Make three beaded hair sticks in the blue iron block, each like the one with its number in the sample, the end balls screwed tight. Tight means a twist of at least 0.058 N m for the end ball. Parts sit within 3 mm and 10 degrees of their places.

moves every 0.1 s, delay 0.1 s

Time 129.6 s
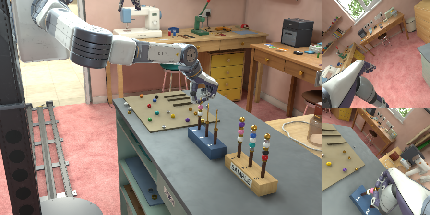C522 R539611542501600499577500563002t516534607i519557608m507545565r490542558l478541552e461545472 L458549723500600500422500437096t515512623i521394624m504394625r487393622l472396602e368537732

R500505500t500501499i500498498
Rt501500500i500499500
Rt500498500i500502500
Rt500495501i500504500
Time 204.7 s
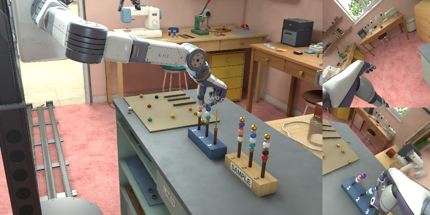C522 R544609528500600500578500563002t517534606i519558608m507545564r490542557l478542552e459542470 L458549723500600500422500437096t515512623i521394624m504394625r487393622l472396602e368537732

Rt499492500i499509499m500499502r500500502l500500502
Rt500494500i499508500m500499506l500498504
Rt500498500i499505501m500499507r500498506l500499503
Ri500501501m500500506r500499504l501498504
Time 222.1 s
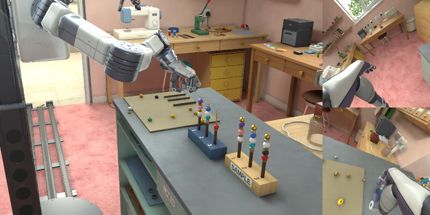C522 R524612573501600500600500491015t517526607i517568608m507544574r490541566l479539560e480561494 L458549723500600500422500437096t515512623i521394624m504394625r487393622l472396602e368537732

R478515557500505500500
R479514556500505500500e516524558
R479514556500505500500e512521560
R479515557500504500500e508519562
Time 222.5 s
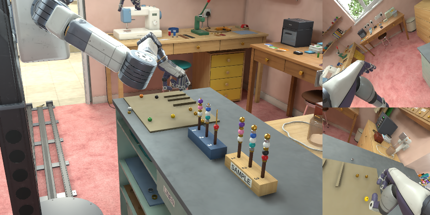C522 R516618595500600500599500484015t517526607i517568608m507544574r490541566l479539560e487572515 L458549723500600500422500437096t515512623i521394624m504394625r487393622l472396602e368537732

R479515557500504500500e503519562
R478515557500505500500e499518563
R478514557500505500500e494516562
R479514556500505500500e490513561
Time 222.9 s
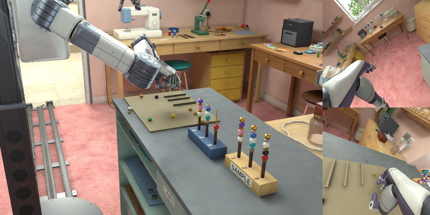C522 R507623616500600500598500478015t517526607i517568608m507544574r490541566l479539560e488579539 L458549723500600500422500437096t515512623i521394624m504394625r487393622l472396602e368537732

R479516554500504500500e487511558
R481519549500504500500e485509553
R486522537500503500500
R490525525
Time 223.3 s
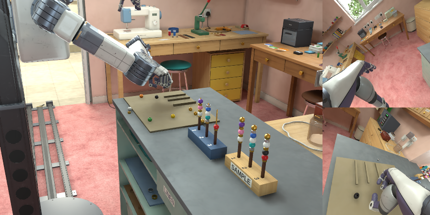C522 R499629636500600500596500472015t517526607i517568608m507544574r490541566l479539560e483584561 L458549723500600500422500437096t515512623i521394624m504394625r487393622l472396602e368537732

R495524513501501500500
R498519506
R500511501
R500505500
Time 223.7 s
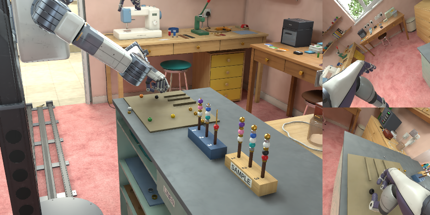C522 R496637643500600500595500470015t517526607i517568608m507544574r490541566l479539560e478587568 L458549723500600500422500437096t515512623i521394624m504394625r487393622l472396602e368537732

hold
hold
hold
R499503499
R498507499
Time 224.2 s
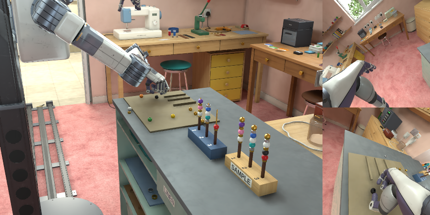C522 R496639643500600500595500470015t517526607i517568608m507544574r490541566l479539560e478587568 L458549723500600500422500437096t515512623i521394624m504394625r487393622l472396602e368537732

R498510499
R499511500
R500511500
R500510500
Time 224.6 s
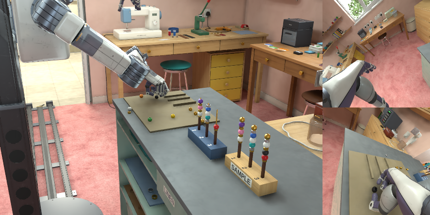C522 R496642643500600500595500470015t517526607i517568608m507544574r490541566l479539560e477589567 L458549723500600500422500437096t515512623i521394624m504394625r487393622l472396602e368537732

hold
hold
hold
Rt501505500i501495501
hold
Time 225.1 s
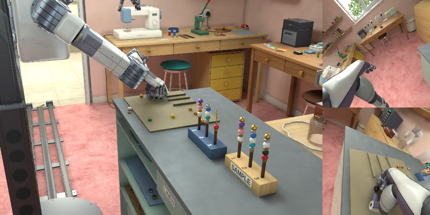C522 R496645643500600500595500470015t517526607i517568607m507544574r490541566l479539560e476590567 L458549723500600500422500437096t515512623i521394624m504394625r487393622l472396602e368537732

hold
Ri500495500
Rt500501500i500495500
Rt500502500i500495500
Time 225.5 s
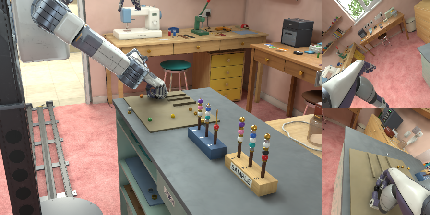C522 R496645643500600500595500470008t518530607i518563608m507544574r490541566l479539560e476590567 L458549723500600500422500437096t515512623i521394624m504394625r487393622l472396602e368537732

Rt500499499i500499499
Rt500502498i500498498m500500498r500500498l500501498
Rm500500497r500500497l501500497
Rt500504499i500497499m500500497l501501497
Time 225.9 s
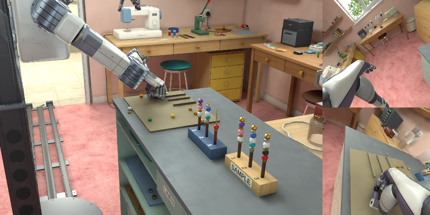C522 R496645643500600500595500470007t518530606i518560607m507544573r490541565l478539559e476590567 L458549723500600500422500437096t515512623i521394624m504394625r487393622l472396602e368537732

Rm500500497r500500497l501501497
Ri500496499m500500497r500500497
Rt500503499m500500497l500500498
Ri501496499m500500497r500500497l500500498
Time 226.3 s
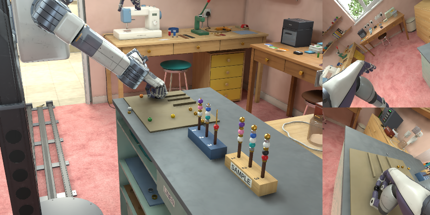C522 R496645643500600500595500470005t518532606i518560607m507544569r490541561l479540555e476590567 L458549723500600500422500437096t515512623i521394624m504394625r487393622l472396602e368537732

R500496500m500500497
R500491500
R500481500m500501498r499501499l500501499e507492500
R502473496e510489497
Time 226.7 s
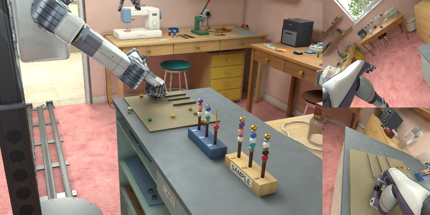C522 R495643643500600500595500470004t518532606i519560608m507544566r491540559l479540553e477589567 L458549723500600500422500437096t515512623i521394624m504394625r487393622l472396602e368537732

R507468483499499500500e515488483
R513468467499497500500r500501499e518488467
R517472454500496500500e519488452
R520475448500496500500e517487445
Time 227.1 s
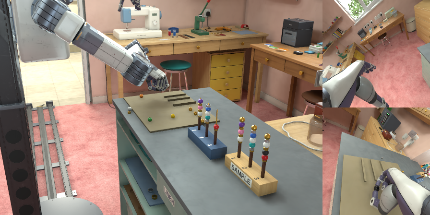C522 R498633638500600500596500472005t518532606i519560608m507545564r490541558l478541553e482585562 L458549723500600500422500437096t515512623i521394624m504394625r487393622l472396602e368537732

R521478446500496500500e513487443
R520478447499495500500e510485442
R520478447500495500500e506482442
R520479447500495500500e503479442
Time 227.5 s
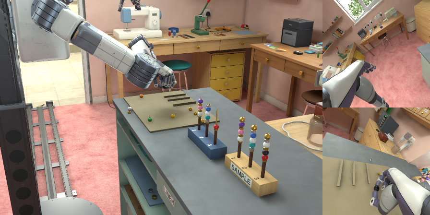C522 R506623618501600500597499477005t518532606i519560608m507545564r490542558l478541552e488580541 L458549723500600500422500437096t515512623i521394624m504394625r487393622l472396602e368537732

R521479446500496501500
R521479446499496501500
R521478446499496500500
R520479446500495500500
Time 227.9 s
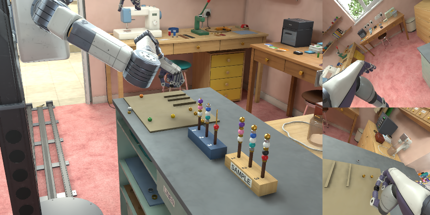C522 R514615598500600500599500483005t518532606i519560608m507545564r490542558l478541552e488572519 L458549723500600500422500437096t515512623i521394624m504394625r487393622l472396602e368537732

R520479447500495500500e483471445
R520479446500496500500e480469448
R521478446500496500500e477468452
R521478446500496500500
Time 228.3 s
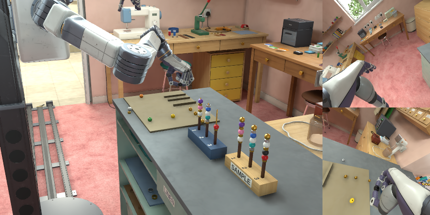C522 R522607578500600500599500489005t518532606i519560608m507545564r490542558l478541552e483562498 L458549723500600500422500437096t515512623i521394624m504394625r487393622l472396602e368537732

R521478447500495500500
R521479446500495500500
R521482446500495500500
R521485445500496500500
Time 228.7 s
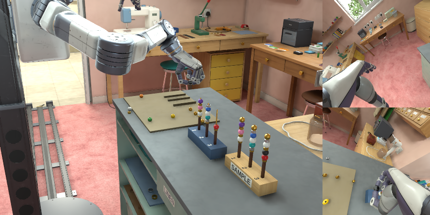C522 R531599558500600500600500495005t518532606i519560608m507545564r490542558l478541552e472551482 L458549723500600500422500437096t515512623i521394624m504394625r487393622l472396602e368537732

R521489443500496500500
R522493443500496500500
R522496443500495499500
R522499444500495499500
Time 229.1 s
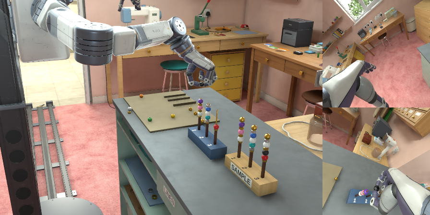C522 R539595537500600500600500501005t518532606i519560608m507545564r490542558l478541552e461542472 L458549723500600500422500437096t515512623i521394624m504394625r487393622l472396602e368537732

R519501449500496499500
R516505457500497500500
R511510471500498500500
R507515483500498500500
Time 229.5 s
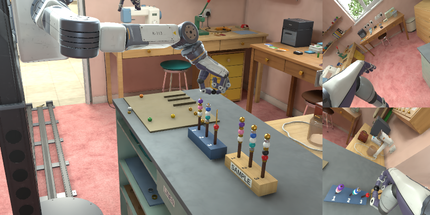C522 R546595520500600500600500506005t518532606i519560608m507545564r490542558l478541552e455538468 L458549723500600500422500437096t515512623i521394624m504394625r487393622l472396602e368537732

R503518493
R501516498
R500510500
hold
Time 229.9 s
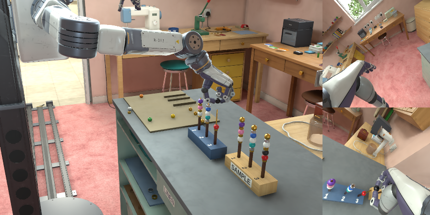C522 R549601513500600500600500509005t518532606i519560608m507545564r490542558l478541552e455538468 L458549723500600500422500437096t515512623i521394624m504394625r487393622l472396602e368537732

hold
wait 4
R500501500
R500503500
R500505500
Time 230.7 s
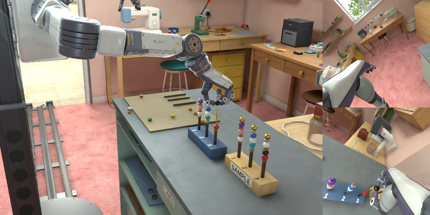C522 R549602513500600500600500509005t518532606i519560608m507545564r490542558l478541552e455538468 L458549723500600500422500437096t515512623i521394624m504394625r487393622l472396602e368537732

R500506501
R500506501
R500506500
R500505500
